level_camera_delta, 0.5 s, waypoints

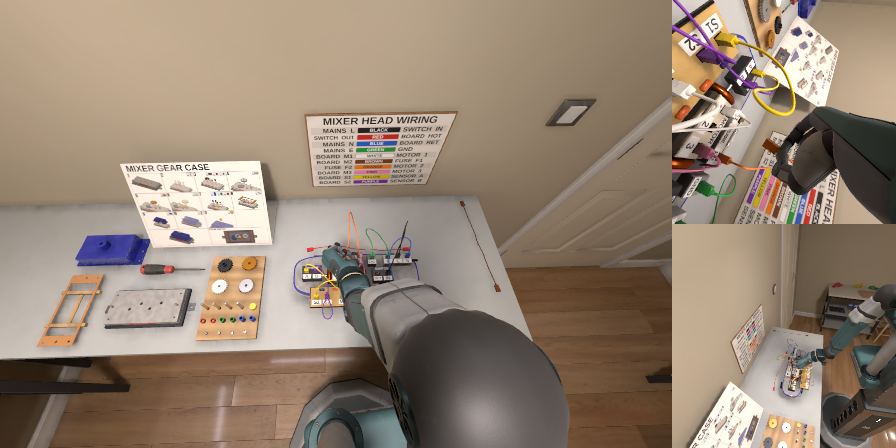R 31 663 332, 40 56 73, -89 2 46, 0, tips 18 40 107, 19 52 109, 7 45 62. Base. Head 82 58. Camera 855, 0 85 53, 100 0 0

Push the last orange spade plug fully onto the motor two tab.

R501530480510487479500t502514491i503487490m500500500 B500500500
